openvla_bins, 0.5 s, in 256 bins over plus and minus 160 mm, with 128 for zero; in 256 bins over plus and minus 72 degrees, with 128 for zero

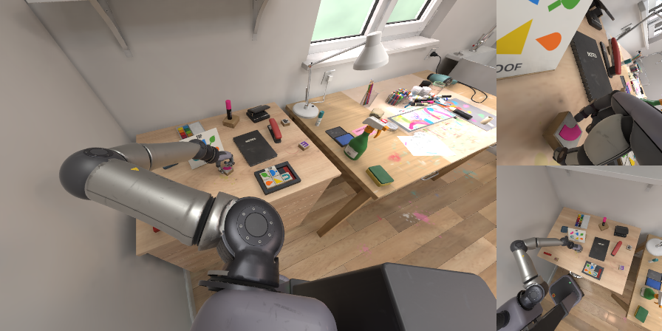R -94 10 734, 15 71 69, 68 -58 45, 26, tips 13 12 105, 13 65 105, 5 37 62, -8 34 55. Base. Head -83 52. Camera 1409, 0 -62 -79

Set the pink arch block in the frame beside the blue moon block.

129 128 128 128 128 128 27 129 137 127 129 118 127 128 128 126 128 128 126 128 128 128 128 128
